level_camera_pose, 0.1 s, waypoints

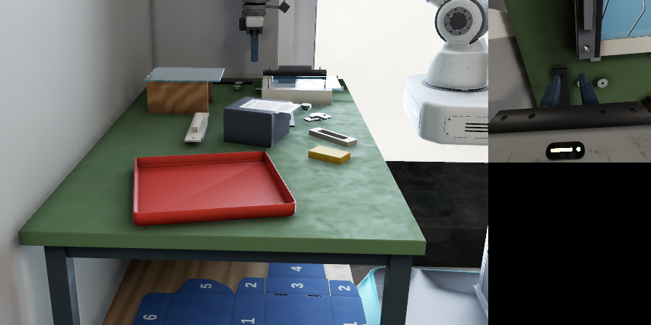R 32 315 1775, 1 100 0, -4 0 -100, 30. Base. Camera 402, 0 34 94, 100 0 0
R508579694501600500496500400030 B500500500

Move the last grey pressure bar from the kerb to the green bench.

R529575688501600500495500400030
